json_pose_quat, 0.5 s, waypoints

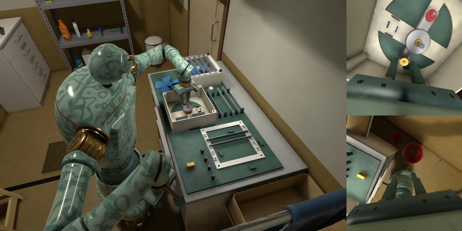R 391 -339 996, 0 0 -100, -41 -91 0, 38. L 407 272 881, 0 0 -100, -79 -62 0, 31. Base. Camera 488 -575 1659, -12 67 -73, 99 14 -4
{"right": {"position": [0.391, -0.339, 0.996], "rotation": [0.002, 0.978, -0.207, 0.002], "gripper": 0.038}, "left": {"position": [0.407, 0.272, 0.881], "rotation": [0.000, 0.899, -0.437, 0.003], "gripper": 0.031}, "base": [0.000, 0.000, 0.000]}

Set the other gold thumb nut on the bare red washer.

{"right": {"position": [0.391, -0.339, 0.995]}, "left": {"position": [0.418, 0.289, 0.932], "rotation": [-0.001, 0.992, -0.125, 0.004], "gripper": 0.034}}
